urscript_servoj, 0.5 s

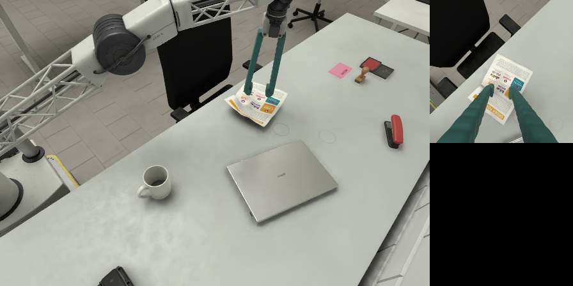R joints -67 58 25 0 97 -63, 504 1038 839, 0 0 -100, 77 63 0, 60. Torso joints 185. Camera 943 306 1535, -41 45 -79, 70 71 4
servoj([-1.1657, 1.0128, 0.4305, 0.0012, 1.6990, -1.0915])
rq_move(175)
set_torso([0.185])

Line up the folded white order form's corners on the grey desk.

servoj([-1.1651, 1.0160, 0.4236, 0.0034, 1.7025, -0.7178])
